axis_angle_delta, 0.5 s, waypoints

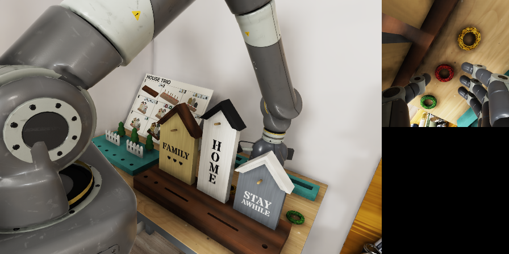R 612 8 51, 0 1 -100, 71 71 1, 61, tips 0 -43 176, 30 41 178, 0 42 178, -30 41 178. Base. Camera 41 -315 492, 60 71 -38, 78 -62 8

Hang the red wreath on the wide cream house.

position: 0.2 -0.2 -3.2; gripper: 6.2; thumb: 0.0 0.0 0.0; index: 0.0 0.0 0.0; middle: 0.0 0.0 0.0; ring: 0.0 0.0 0.0
base: 0.0 0.0 0.0
